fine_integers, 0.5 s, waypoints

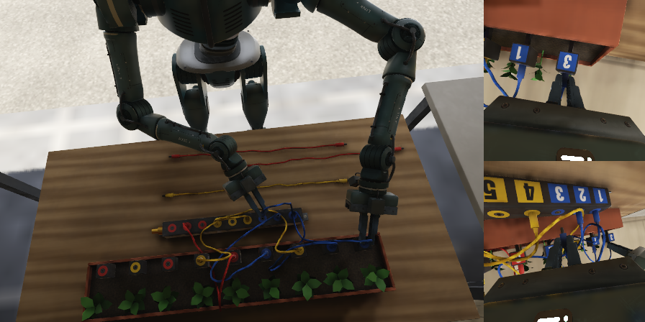R 562 96 926, 75 43 -50, -50 87 0, 11. L 669 351 974, 85 -15 -50, 17 99 0, 11. Base. Camera 752 58 1729, -40 -1 -92, 8 100 -4
56193,9581,92607,-5456,20438,3128,1067,66916,35136,97370,1806,20897,-1060,1070,0,0,0

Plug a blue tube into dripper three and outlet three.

56204,9573,92630,-5451,20456,3104,0,66913,35176,97564,1806,20953,-1055,22,-2,-33,6
